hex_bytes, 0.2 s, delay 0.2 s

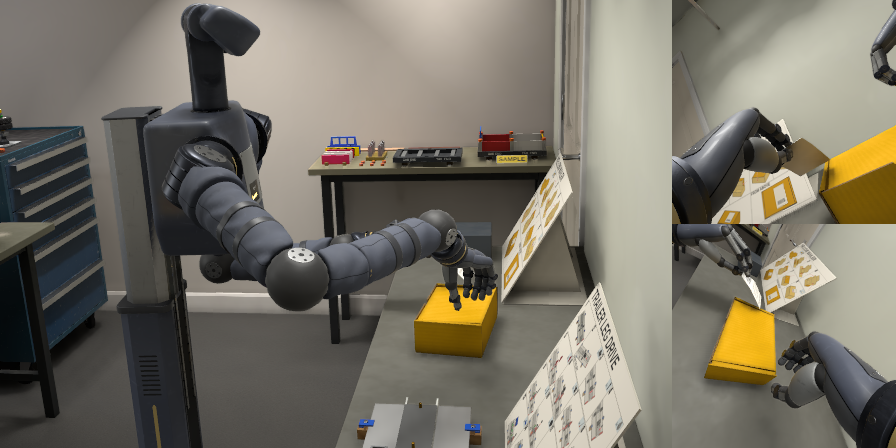R 211 599 1517, 5 99 16, 61 -16 77, 30, tips 15 25 124, 21 69 125, 4 70 125, -12 70 122, -27 72 109. L 194 593 1794, 87 43 -25, -41 90 12, 0, tips 15 -42 123, 22 -52 126, 5 -53 125, -12 -49 120, -27 -49 109. Base. Camera 736, -2 28 96, 100 6 0

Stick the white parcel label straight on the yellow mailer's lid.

800800800800800800B00800800800800800800800800800800800800800800800A497B58997F882681AFFF800800800800800800800800800800800800800800800800800800
